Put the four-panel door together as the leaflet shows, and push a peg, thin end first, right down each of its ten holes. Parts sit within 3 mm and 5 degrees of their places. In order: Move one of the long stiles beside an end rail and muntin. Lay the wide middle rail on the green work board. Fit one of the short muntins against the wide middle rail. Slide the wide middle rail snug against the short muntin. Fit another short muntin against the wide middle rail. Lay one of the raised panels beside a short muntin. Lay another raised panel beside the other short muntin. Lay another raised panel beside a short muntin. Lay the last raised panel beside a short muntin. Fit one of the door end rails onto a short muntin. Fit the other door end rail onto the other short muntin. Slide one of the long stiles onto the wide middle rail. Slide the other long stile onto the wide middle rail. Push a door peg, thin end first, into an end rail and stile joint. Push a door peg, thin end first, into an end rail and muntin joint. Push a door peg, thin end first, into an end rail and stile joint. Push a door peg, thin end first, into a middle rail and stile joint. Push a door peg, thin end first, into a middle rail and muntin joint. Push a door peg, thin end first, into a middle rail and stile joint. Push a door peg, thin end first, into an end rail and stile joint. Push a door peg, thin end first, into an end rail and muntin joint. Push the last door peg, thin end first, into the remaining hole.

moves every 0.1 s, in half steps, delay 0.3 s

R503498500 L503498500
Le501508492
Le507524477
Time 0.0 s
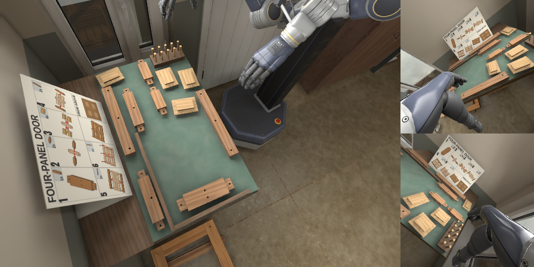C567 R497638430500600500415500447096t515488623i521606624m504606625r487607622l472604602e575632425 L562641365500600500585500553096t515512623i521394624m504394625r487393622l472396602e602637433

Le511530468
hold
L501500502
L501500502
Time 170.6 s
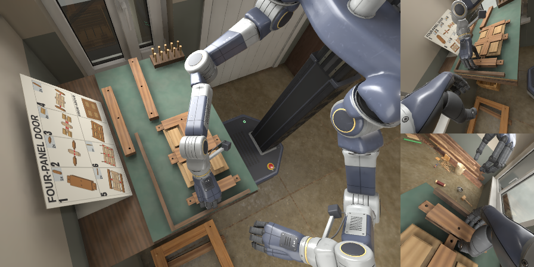C567 R527696276500600500545500411043t515518624i521576625m504576626r487576622l472574610e517649375 L566671243501600500594499465046t515484624i521423626m504423626r487422622l472420609e642664263

R508490494535504518500e524438430
R509488495534504517500
R525494508522502511500
R538498519m500502500
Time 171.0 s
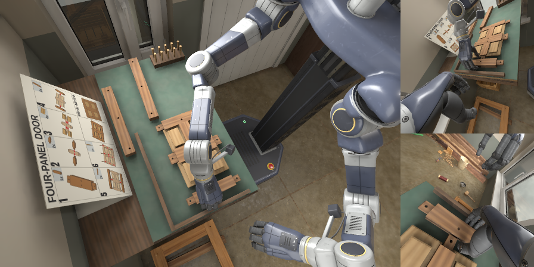C567 R527696276496600508544509411047t515516624i521578625m504577626r487578622l472580610e519644369 L566671244501600500594499465046t515484624i521423626m504423626r487422622l472420609e642664263

R524500524
R503500523m500503500
R492500522
R490500523
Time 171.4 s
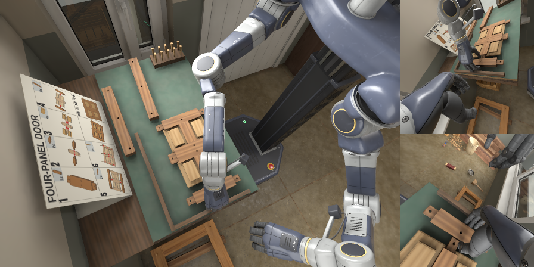C567 R531694278487595528540531414045t515516624i521577625m504575625r487578622l472580610e522637362 L566671243501600500594499465046t515484624i521423626m504423626r487422622l472420609e641664263

R492498525
R492498525m500499500
R492498522i500499500
R492496516
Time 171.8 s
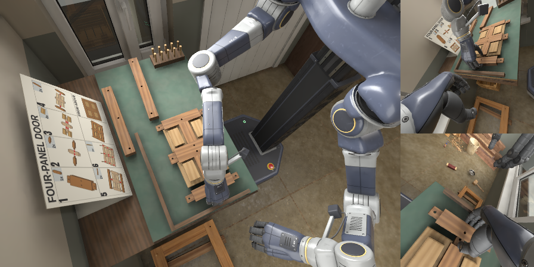C567 R531694282487595528540531414046t515516624i521578625m504578625r487578622l472580610e519639366 L566671243501600500594500465046t515484624i521423626m504423626r487422622l472420609e642664263

R499486508495502497500
R502476503489500493500
R500472503487500493500
R500474503485500494500e486502524
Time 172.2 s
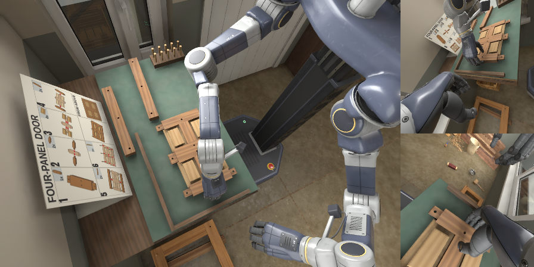C567 R529694286487595528540531414047t515516624i521578625m504578625r487578622l472580610e516640370 L566671244501600500594499465046t515484624i521423626m504423626r487422622l472420609e642664263

R500484503489500496500
hold
hold
hold
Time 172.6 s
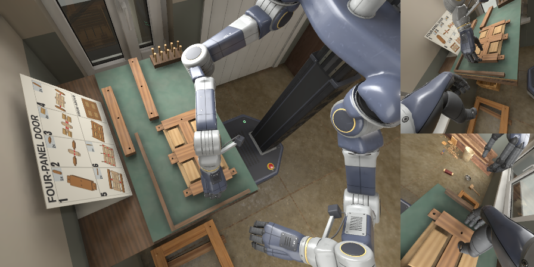C567 R529688286491598518541520411046t515516624i521577625m504578625r487578622l472580610e513641375 L566671244501600500594499465046t515484624i521423626m504423626r487422622l472420609e642664263

B496500500
R502498503 B484501500
B472502499
B469502499
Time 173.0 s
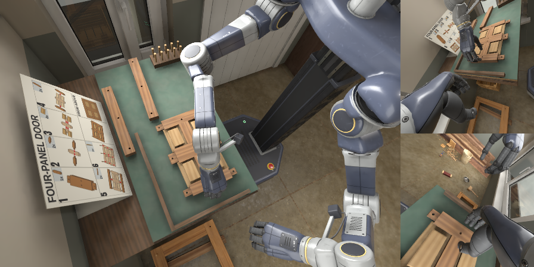C567 R529688286492598517541519411046t515516624i521577625m504578625r487578622l472580610e513642376 L566671243501600500594500465046t515484624i521423626m504423626r487422622l472420609e641664263

B477502500
hold
hold
hold
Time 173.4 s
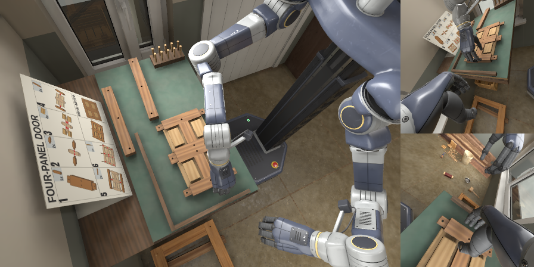C567 R539688290492598517541519411046t515516624i521577625m504578625r487578622l472580610e522642380 L575670247500600500594500465046t515484624i521423626m504423626r487422622l472420609e651664266

hold
hold
hold
R502498503
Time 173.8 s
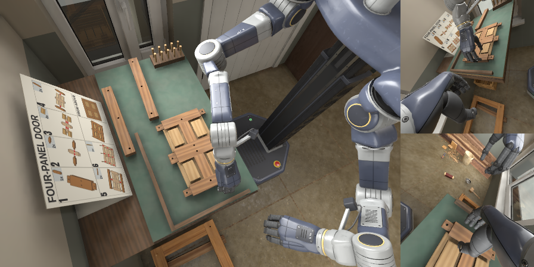C567 R540688290492598517541519411046t515516624i521577625m504578625r487578622l472580610e525642380 L576671247501600500594499465046t515484624i521423626m504423626r487422622l472420609e653664267

hold
hold
hold
hold
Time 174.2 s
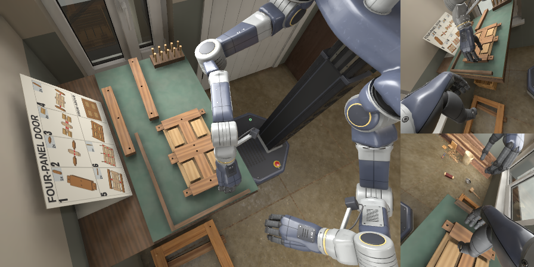C567 R541688290492598517541519411046t515516624i521577625m504578625r487578622l472580610e524642380 L577670248500600500594500465046t515484624i521423626m504423626r487422622l472420609e653664267

hold
hold
hold
hold
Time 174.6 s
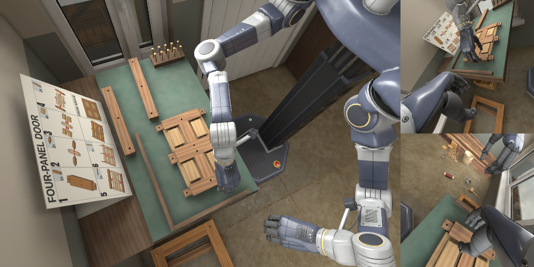C567 R540688290492598517541519411046t515516624i521577625m504578625r487578622l472580610e524642380 L577671248501600500594499465046t515484624i521423626m504423626r487422622l472420609e653664267

R477496513499510498500t500499500i500501500r501501500
R452492526497522500500
R430488538497530500500
R417486543496538498500
R412486547494540499500e478502559
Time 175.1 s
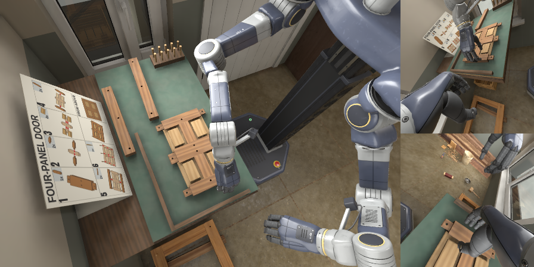C567 R540688290492598517540519410046t515516624i521577625m504578625r487578622l472580610e524642382 L577671248501600500594499465046t515484624i521423626m504423626r487422622l472420609e653664267

R411488548494540499500e481498556
R409490547496540501500
R411492545496540501500
R411496545496542501500
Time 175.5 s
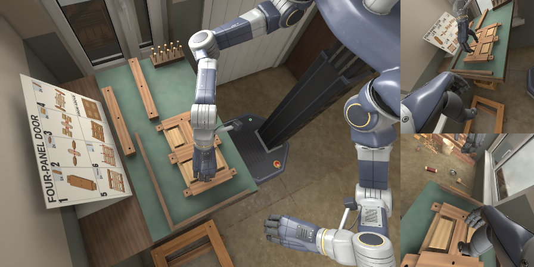C567 R521685300498599515513515402047t515516624i521578625m504578625r488578622l472580610e519643394 L577671248501600500594499465046t515484624i521423626m504423626r487422622l472420609e653664267

R409498547496542501500
R411498548496540501500e494498538
R411498548494540502500e493494533
R409498547495540504500
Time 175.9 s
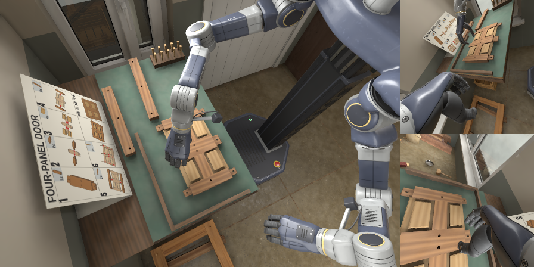C567 R501684309502599511481511402047t515516624i521578625m504578625r488578622l472580610e517644405 L577671248501600500594499465046t515484624i521423626m504423626r487422622l472420609e653664267

R411500545497540502500
R412504547497540502500
R412506547497540505500
R412510547497542505500
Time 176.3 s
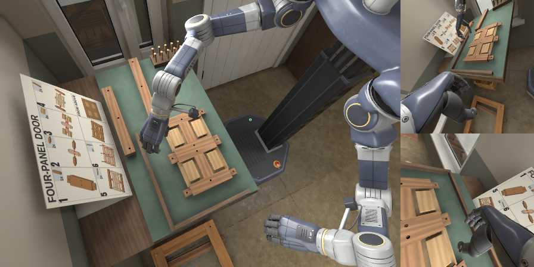C567 R483684318504600507455508411047t515516624i521578625m504578625r488578622l472580610e516643412 L577671248501600500594500465046t515484624i521423626m504423626r487422622l472420609e653664267

R414510546497540505500e496490498
R415512544497540505500e495488491
R418512542497538505500e496488483
R439516533498528504500
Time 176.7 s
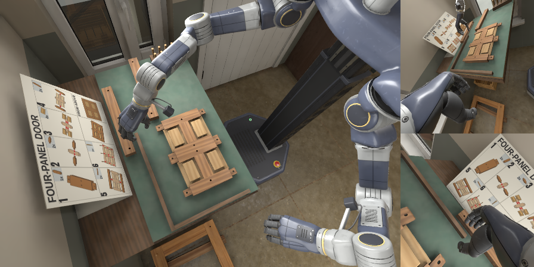C567 R460685330503600503426504432047t515516624i521578625m504578625r488578622l472580610e516643414 L577671248501600500594499465046t515484624i521423626m504423626r487422622l472420609e653664267

R465516520500518503500
R485510510
hold
R501500502
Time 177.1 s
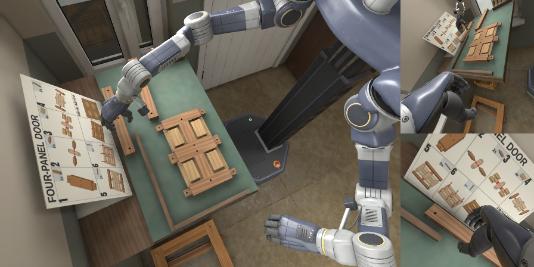C567 R444688338501600500412501453047t515516624i521578625m504578625r488578622l472580610e515641412 L577671248501600500594499465046t515484624i521423626m504423626r487422622l472420609e653664267

hold
hold
hold
hold
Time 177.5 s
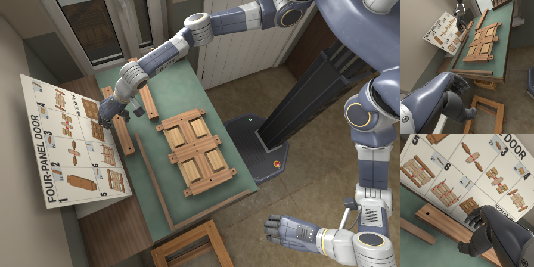C567 R440690339500600500409500458047t515516624i521578625m504578625r488578622l472580610e515641411 L577671248501600500594499465046t515484624i521423626m504423626r487422622l472420609e653664267

hold
R503498500
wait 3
R502510503
R502522503
R501526502
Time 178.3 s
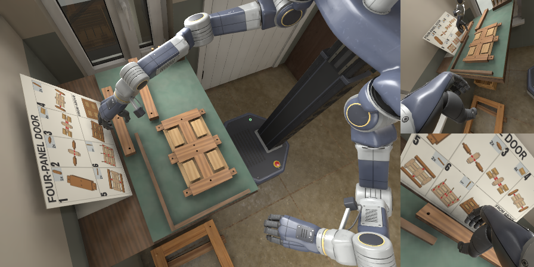C567 R440690339500600500409500458047t515516624i521578625m504578625r488578622l472580610e515641411 L577671248501600500594499465046t515484624i521423626m504423626r487422622l472420609e653664267

R501522502
R501512502
R502502503498502501500
hold
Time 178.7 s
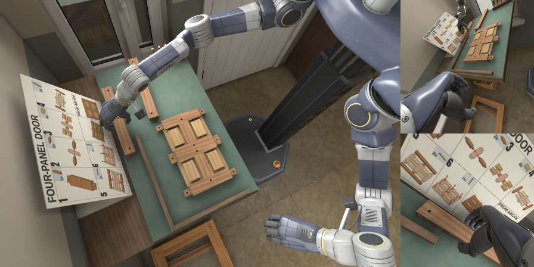C567 R440694339500600500409501458047t515516624i521578625m504578625r488578622l472580610e516643410 L577671248501600500594499465046t515484624i521423626m504423626r487422622l472420609e653664267

R502500503500500500500
hold
R501498502
hold
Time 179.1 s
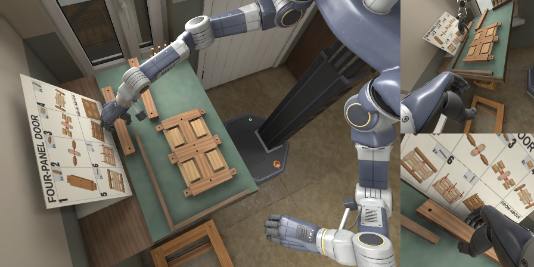C567 R440696339500600500409500458047t515516624i521578625m504578625r488578622l472580610e516644410 L577671248501600500594499465046t515484624i521423626m504423626r487422622l472420609e653664267

hold
Rt500505500i500495500m500495500r500495500l500496500
hold
Rt500505500i500495500m500495500r500495500l500496500
Rt500504500i500495500m500495500r500495500l500496500
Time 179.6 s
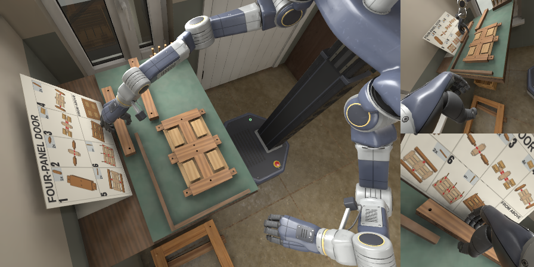C567 R440696339500600500409500458047t515516624i521578625m504577625r488578622l472580610e516643410 L577671248501600500594499465046t515484624i521423626m504423626r487422622l472420609e653664267

Rt500501500i501500500m501500500r500495500l500496500
Rt501512498i500495499m500497499r500498500l500495500
Rt502525493i499489497m500494498r500497499
Rt503534489i499483496m500491497r500495499
R501488502 L485502504499496498500
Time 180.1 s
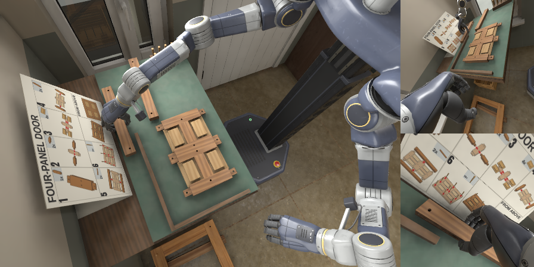C567 R440696339500600500409500458037t515520625i521572625m504572626r488572622l472574609e516643410 L577671248501600500594499465046t515484624i521423626m504423626r487422622l472420609e653664267

R501468502t503533489i500482495m500489497l500498500 L458506508499486496500
R509448498t503532489i500481495 L430510512498478491500
R522438495r500494498 L407512515496472488500
R546446487e494484518 L396514517496468488500
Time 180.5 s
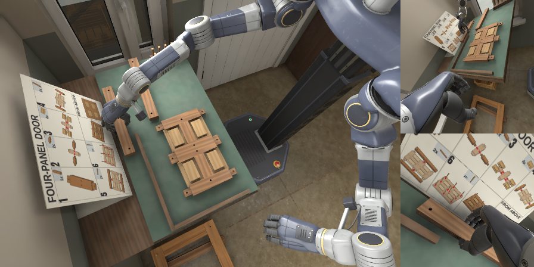C567 R441695339500600500409500458034t515523624i521572625m504572625r488572622l472570610e516643410 L576671248501600500594499466046t515484624i521423626m504423626r487422622l472420609e652664267

R575466476e498496520 L393514516497466490500
R595482468e503508513 L392514515498464488500
R600492461 L392514515498464488500
R595496452t500533488m501490497r501496499 L392514515498466488500
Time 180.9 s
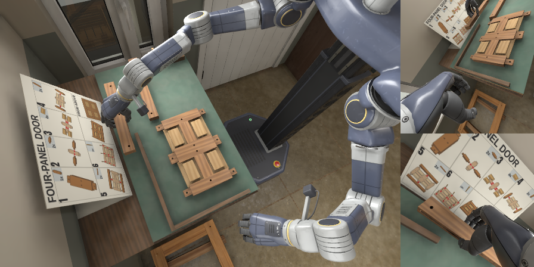C567 R446684337500600500409500458034t516523624i521572625m503572625r487571622l472569610e515640414 L557674251510600499599490486046t515484624i521423626m504423626r487422622l472420609e640661261

R589498442 L392514515500466487500e393458494
R583500434 L392516515501466489500e391456505
R578500428 L393518514503466490500e391460520
R566500422 L410518513503470490500e403464526
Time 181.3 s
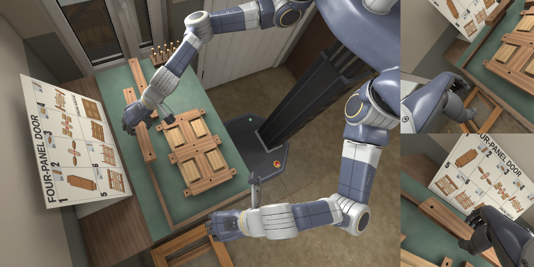C567 R466682328500600499409499458034t516523624i521572625m504571625r487571621l472569610e516643414 L533677254520598503597480512046t515484624i521423626m504423626r487422622l472420609e618655256

R549502417 L435512511501478494500
R533506425 L461506506500486497500
R521510443e516488443 L486500501
R513518462e513494462 L498500501
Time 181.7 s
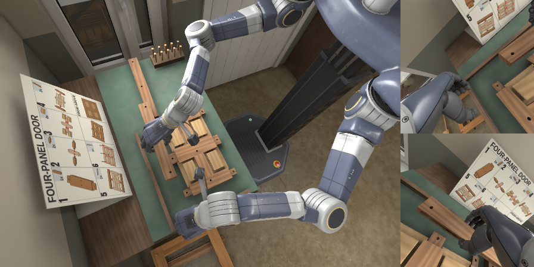C567 R483682312500600500409500458034t516523624i521572625m504572626r488571622l472569610e517642401 L510682257527596511589470535046t515484624i521423626m504423626r487422622l472420609e595645259

R508526475e513504472
R506524485e511506481
R503510495
hold
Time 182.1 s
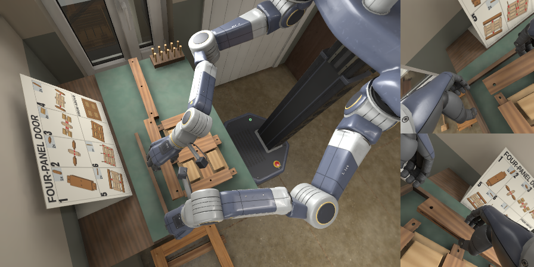C567 R487685299500600500409500458034t516523624i521572625m504572626r488571622l472569610e520641388 L505683257528595513586469540046t515484624i521423626m504423626r487422622l472420609e590643262

hold
R500498503
R500498503t500532488
hold
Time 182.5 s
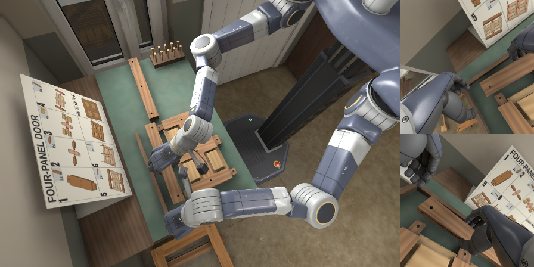C567 R488689295500600500409500458034t516523624i521572625m504572626r488571622l472569610e521642386 L505683258528595513586469540046t515484624i521423626m504423626r487422622l472420609e590643262

hold
R501510504500496500500
R499524506501494502500
R498530504501496502500
